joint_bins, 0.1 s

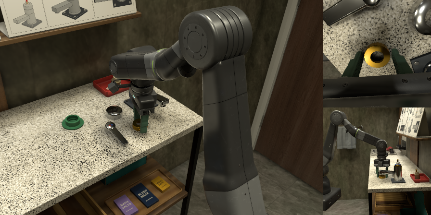R joints -11 32 83 0 65 -75, 555 30 834, 0 0 -100, 100 -8 0, 56. Torso joints 281. Base. Camera -210 382 1471, 72 -40 -56, -44 -90 8

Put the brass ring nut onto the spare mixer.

128 128 128 128 128 128 88 128 128 128 128
